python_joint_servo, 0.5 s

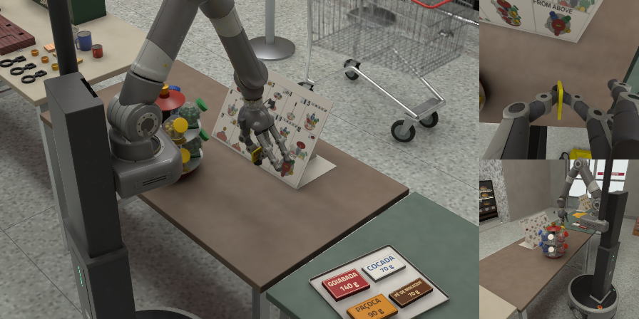R joints -11 27 -1 129 -20 27 85, 473 50 184, 4 -9 -100, 36 -93 10, 0, tips 0 -12 175, 30 97 175, 0 10 177, -30 108 170. Torso joints 892. Base. Camera -460 -1587 1493, 38 72 -58, 88 -47 -1
arm.servo_j([-0.200, 0.478, -0.018, 2.247, -0.341, 0.465, 1.475])
arm.gripper.move(0.000)
arm.move_thumb(0.000, -0.012, 0.175)
arm.move_index(0.030, 0.097, 0.175)
arm.move_middle(0.000, 0.010, 0.177)
arm.move_ring(-0.030, 0.108, 0.170)
torso.move(0.892)
base.move(0.000, 0.000, 0.000)

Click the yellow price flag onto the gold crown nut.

arm.servo_j([-0.323, 0.248, 0.147, 2.333, -0.407, 0.630, 1.241])
arm.move_thumb(0.000, 0.015, 0.159)
arm.move_index(0.030, 0.094, 0.176)
arm.move_middle(0.000, -0.032, 0.149)
